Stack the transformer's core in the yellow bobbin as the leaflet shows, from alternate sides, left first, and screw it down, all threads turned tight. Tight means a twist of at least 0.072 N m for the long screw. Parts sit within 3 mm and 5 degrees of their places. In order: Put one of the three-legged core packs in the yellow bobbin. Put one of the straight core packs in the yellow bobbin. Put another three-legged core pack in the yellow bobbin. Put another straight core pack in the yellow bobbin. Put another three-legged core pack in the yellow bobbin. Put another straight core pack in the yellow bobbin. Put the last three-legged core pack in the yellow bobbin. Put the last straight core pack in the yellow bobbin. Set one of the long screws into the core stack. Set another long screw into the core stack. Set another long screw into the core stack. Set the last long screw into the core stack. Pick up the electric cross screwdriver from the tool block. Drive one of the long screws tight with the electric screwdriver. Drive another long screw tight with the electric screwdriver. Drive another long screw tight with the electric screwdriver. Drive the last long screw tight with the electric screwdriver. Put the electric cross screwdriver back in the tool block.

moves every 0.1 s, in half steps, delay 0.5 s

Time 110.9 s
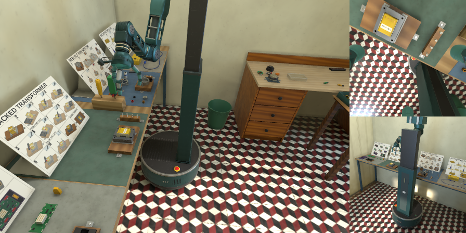C538 R441623466499600497514503599122t500430653i560535653m440535653e467607531

B506500418
B506500416
B506499415
R501498502 B506499417
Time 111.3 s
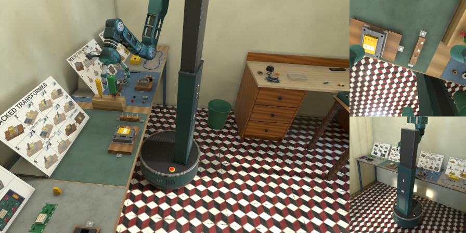C538 R424623479499600498531503595122t500430653i560535653m440535653e461607538

B505499420
B505499424
B505499428
R499500498 B505500435
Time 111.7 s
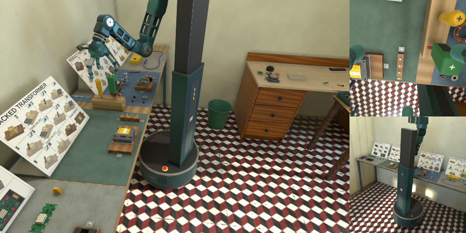C538 R405623500498600498552503585122t500430653i560535653m440535653e455607549

B504500442
B503500451
R501500498 B503500460
B502500470
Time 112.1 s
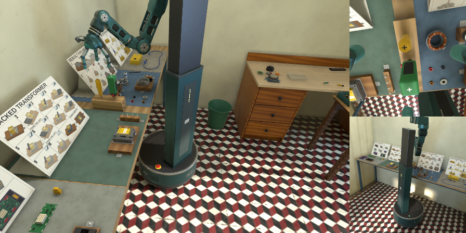C538 R392623525498600498570503571122t500430653i560535653m440535653e452607561

B502500480
B501500490
R501500498
hold
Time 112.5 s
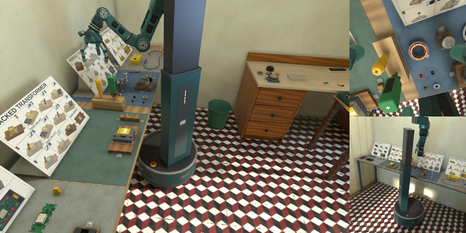C538 R386623545498600499582503558122t500430653i560535653m440535653e451607570

hold
hold
hold
hold
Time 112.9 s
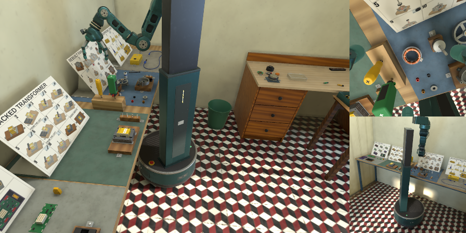C538 R385623552497600499585503552122t500430653i560535653m440535653e451607573

R513512517500496500500
R527526538502490501500
R542540561502484501500
R554550574504476501500
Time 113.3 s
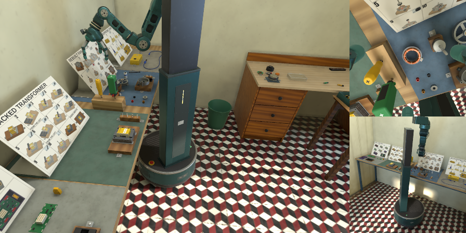C538 R385623552497600499585503552122t500430653i560535653m440535653e452607573

R560556583507470502500
R562558587507466502500
R560558587506462500500
R558560588508460500500
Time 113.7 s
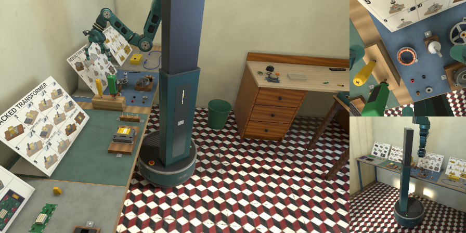C538 R388626557497600500583503556122t500430653i560535653m440535653e455609575

R554560589511458501500
R549560592511456501500
R542560598512456499500
R534560600512456499500
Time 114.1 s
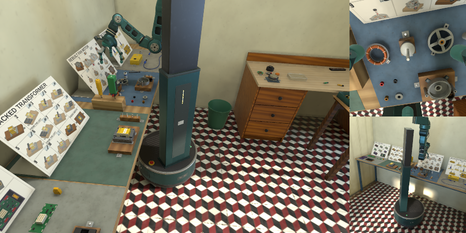C538 R401638575495600503568501573122t500430653i560535653m440535653e471613581

R528558602515460502500
R523560604518466505500
R521560604519468503500
R521558604519470501500
